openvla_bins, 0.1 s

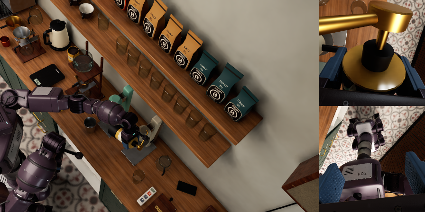R -453 226 1304, -21 47 86, -3 87 -49, 94. L -159 203 1632, -3 74 67, -67 49 -56, 71. Camera 2039, 21 -47 -86

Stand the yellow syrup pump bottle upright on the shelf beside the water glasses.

128 128 128 128 128 128 255 134 112 119 131 128 116 165
